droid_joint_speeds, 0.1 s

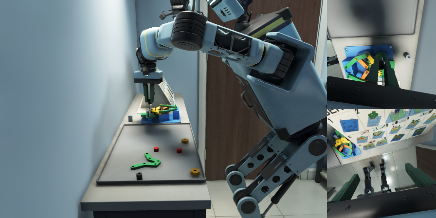R joints 159 40 -88 107 -53 105 -107, 398 -170 1145, 0 0 -100, 0 -100 0, 110. L joints 142 23 -112 93 110 -76 140, 529 100 923, 0 0 -100, 97 -23 0, 14. Torso joints 355. Base. Camera 406 1185 1181, 6 -96 -27, -100 -5 -3

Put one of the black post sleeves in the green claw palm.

[0.00, 0.00, 0.00, 0.00, 0.00, 0.00, -0.01, 0.00, -0.01, -0.01, 0.00, -0.01, 0.00, 0.00, 0.00, 1.00, 0.000, 0.000, 0.000, 0.00]
